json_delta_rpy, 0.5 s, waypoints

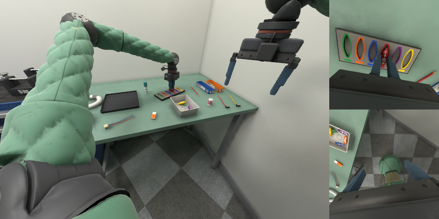R 543 19 283, 0 0 -100, 0 -100 0, 110. L 838 463 45, 0 0 -100, 96 -29 0, 17. Camera 136 53 423, 67 46 -59, 56 -83 0

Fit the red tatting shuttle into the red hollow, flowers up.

{"right": {"position": {"x": -0.3, "y": -0.1, "z": 0.3}, "rotation": {"roll": 0.1, "pitch": -0.1, "yaw": 0.0}}, "left": {"position": {"x": 0.0, "y": -0.2, "z": -5.8}, "rotation": {"roll": 0.0, "pitch": 0.0, "yaw": 0.1}, "grip": 0.11}}
